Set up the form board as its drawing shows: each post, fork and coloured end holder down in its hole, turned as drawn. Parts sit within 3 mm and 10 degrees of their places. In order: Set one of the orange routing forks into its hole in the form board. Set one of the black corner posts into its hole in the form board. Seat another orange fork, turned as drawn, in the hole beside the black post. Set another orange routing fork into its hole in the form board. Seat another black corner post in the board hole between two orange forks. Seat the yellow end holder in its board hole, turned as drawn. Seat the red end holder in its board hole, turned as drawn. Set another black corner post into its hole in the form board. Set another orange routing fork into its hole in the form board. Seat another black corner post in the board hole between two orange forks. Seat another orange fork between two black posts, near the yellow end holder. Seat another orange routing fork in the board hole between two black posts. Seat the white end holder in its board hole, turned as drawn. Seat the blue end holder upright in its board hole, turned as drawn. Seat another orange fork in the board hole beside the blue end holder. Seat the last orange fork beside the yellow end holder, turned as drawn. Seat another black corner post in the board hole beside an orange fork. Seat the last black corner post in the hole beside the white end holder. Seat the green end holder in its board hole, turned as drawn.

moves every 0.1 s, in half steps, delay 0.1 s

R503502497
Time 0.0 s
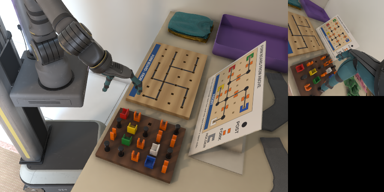C549 R493636379500600500600500502080t513490603i518589604m503590605e422587437

R503502497
R503504497
Re492488512
Re492480512
Re492470512
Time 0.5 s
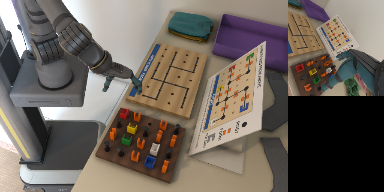C549 R493636379500600500600500502080t513490603i518589604m503590605e422587436

Re493466510
Re493462510
Re495456509
Re496452507
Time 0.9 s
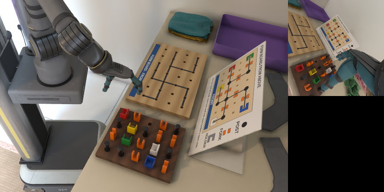C549 R493636379500600500600500502080t513490603i518589604m503590605e423582436

Re497448506
Re497446506
Re499446504
Re500446503
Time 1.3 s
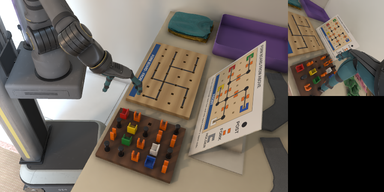C549 R493636378500600500600500502080t513490603i518589604m503590605e423574435

Re500446500
Re501446499
Re501446499
Re503446497
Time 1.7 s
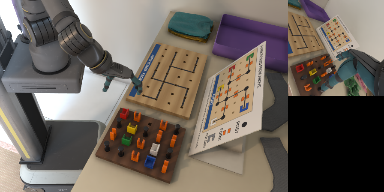C549 R493636379500600500600500502080t513490603i518589604m503590605e425566433

Re504446496
Re504448496
Re503454497
Re501460499
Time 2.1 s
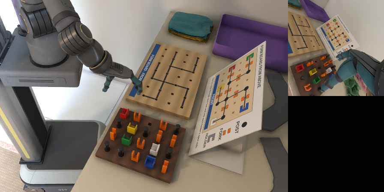C549 R493637379500600500600500502080t513490603i518589604m503590605e427557430

Re501468501
Re499474504
R501500496
hold
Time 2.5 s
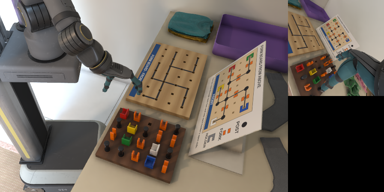C549 R493637379500600500600500502080t513490603i518589604m503590605e428552428

hold
R501502499
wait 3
B504501499
B517502496
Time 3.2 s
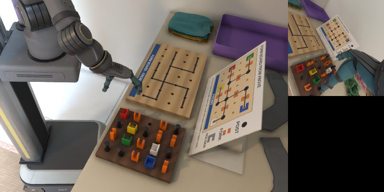C549 R493636379500600500600500502080t513490603i518589604m503590605e428551428

B533505492
B545506490
B546507489
B538505491
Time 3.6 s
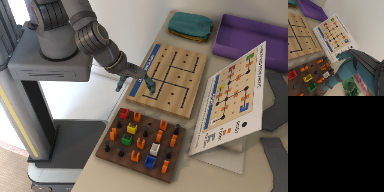C549 R505637379500600500600500500080t513490603i518589604m503590605e439551429

B522503495
hold
hold
hold
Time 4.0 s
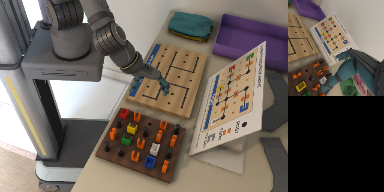C549 R512637379500600500600500499080t513490603i518589604m503590605e449551430

hold
hold
hold
hold
R497504468500508500500t500504501i500497501m500496500
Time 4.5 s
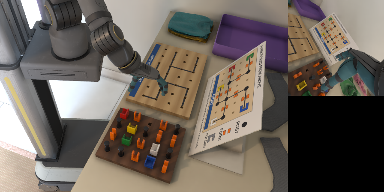C549 R511636379500600500600500499080t513490603i518589604m503590605e449551430

R493508439500514500500t500509501i500491501m500491500
R492534414500520500500t500511501i500489501m500488500
R492564411500522500500t500513500i500488500m500488500
R495604435500524500500t500511500i500490500m500488500
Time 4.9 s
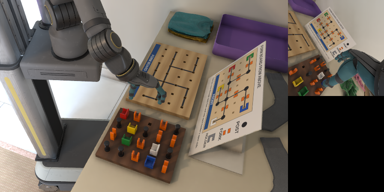C549 R510639370500600500600500492068t513499605i518579606m503580605e451552427

R499628463500524500500t500512500i500489500m500488500
R499644486500522500500t500512500i500488500m500488500
R501646496500522500500t500506500i500494500m500495500
R499630499500522500500t500504500i500495500m500495500
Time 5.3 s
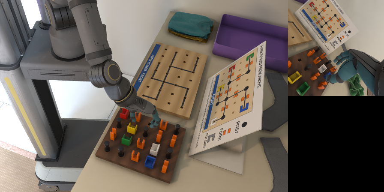C549 R510659364500600501598500479041t513512605i518566606m503566605e456558415

R500608500499522501500t500499500i500499500m500499500
R500576500499518501500t500508499i500493499m500496499
R501552499499512501500t500501500i500499500m500499500
R501530496500506500500t500507499i500495499m500497499
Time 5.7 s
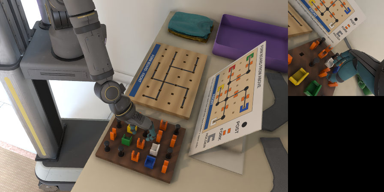C549 R510676364500600500595500468033t513516604i518561605m503563605e459565405

Rt500499500i500502500m500500501
hold
Rm500501500
hold
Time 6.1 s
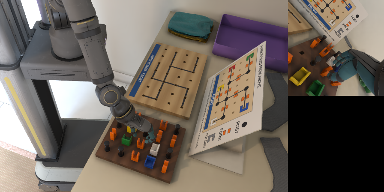C549 R509678364500600500594500466032t513517604i518562605m503562606e459567403

hold
hold
hold
R504502493
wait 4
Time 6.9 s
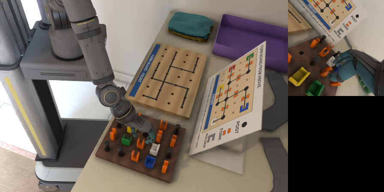C549 R510679364500600500594500466033t513517604i518562605m504563605e459567402

R503512494
R503522494
R503530494
R501532496t500503500i500498500m500498500
R501526496t500505500i500496500m500496500
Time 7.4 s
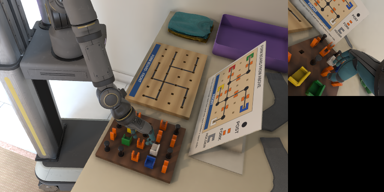C549 R510681364500600500594500466033t513517604i518562605m504563605e460569401

R501520496i500496500
R500512494t500504500i500496500m500496500
Rt500503500i500496500m500496500
Rt500503500i500496500m500496500
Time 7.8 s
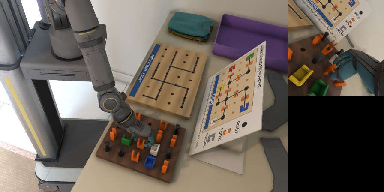C549 R510685364500600500594500466025t513521604i518558605m504559605e461571399

R501502496t500503500i500496500m500496500
Rt500499500i500501500m500498500
R501498496t500504499i500498499m500500499
R501478496t501508498i500496499m500499499e487478518
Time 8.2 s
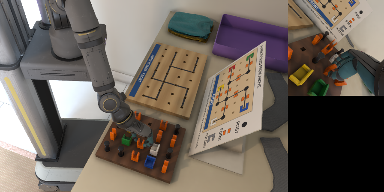C549 R510685364500600500594500466022t513521605i518556605m504556605e461571399

R503450497t501510497i500494498e477460533
R507418510t501509498m500498500
R514400529m500497499
R524416566
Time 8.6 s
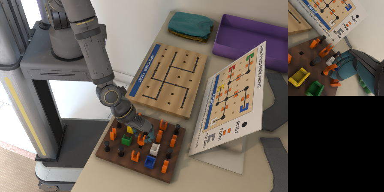C549 R510676365500600500594500466020t513523604i518556605m503556605e459567402

R534444599m500497499
R543476624
R546492635
R545500640
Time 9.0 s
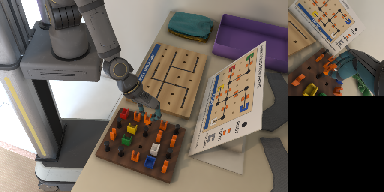C549 R516667381500600500594500466020t513523604i518555605m503556605e457558415

R544500638
R539500629
R537500616
R534500602
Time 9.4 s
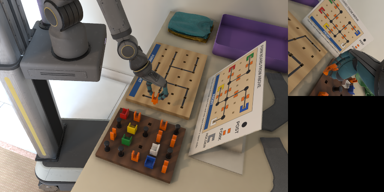C549 R523667404500600500594500466020t513523604i518555605m503556605e461554427

R532502587
R527502574
R525502567
R527502574
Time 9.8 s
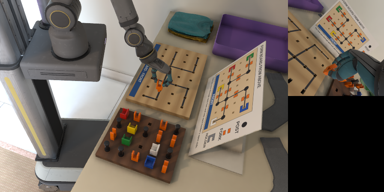C549 R527667419500600500594500466020t513523604i518555605m503556605e464554440

R533502594
R541502614
R548500631
R548508637
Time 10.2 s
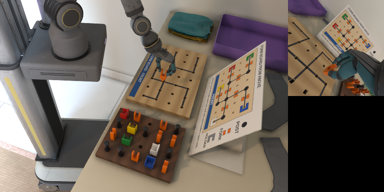C549 R532666435500600500594500465020t513523604i518555605m503556605e466556455

R543526630
R535548612
R523562573
R511564535e520562573
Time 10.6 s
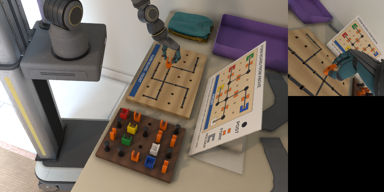C549 R539670455500600500594500466020t513523604i518555605m503556605e466562473

R503554508
R500540500
hold
R501510499501500499500
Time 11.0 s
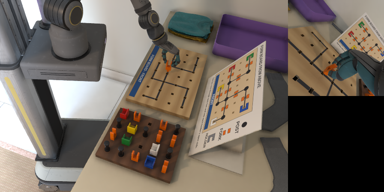C549 R540679458500600500594500466020t513523604i518555605m503556605e470570482

hold
hold
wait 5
R500504497
R498508496500504500500
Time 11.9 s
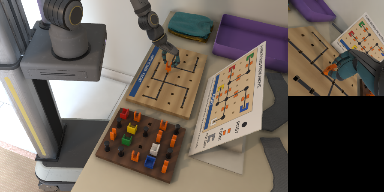C549 R540679458500600500594500466020t513523604i518555605m503556605e470571483

R497512494500506500500
R497514494
R500516494
R501516496e495520523
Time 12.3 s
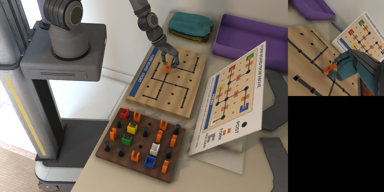C549 R540681458501600500593500463020t513523604i518555605m503556605e470572484

R503514497e495520523
R501514499e494520524
R501514499e494520521
R500516497e494520521
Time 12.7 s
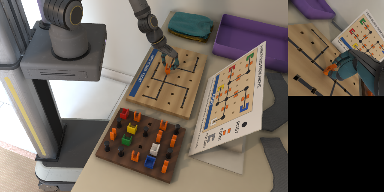C549 R540683458501600500593500463020t513523604i518555605m503556605e471575486

R500516497e495520520
R500512497e495516517
Rt500507498i499496499
Rt500503500i500498500m500499500
